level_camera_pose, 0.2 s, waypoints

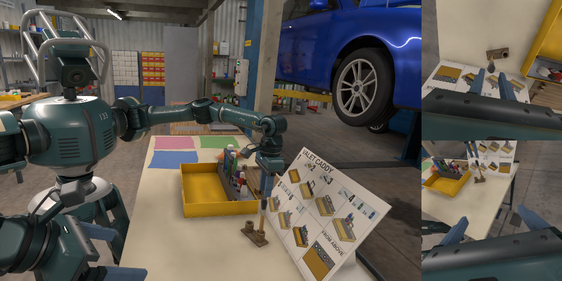R -137 317 344, 62 58 53, 66 0 -75, 110. L 186 390 710, -1 100 0, -16 0 99, 31. Base. Camera 588, 1 31 95, 100 -4 0
R466579336562558553566500425110 L546598427499600500484500599031 B500500500

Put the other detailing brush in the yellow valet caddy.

L546597428499600500484500599031
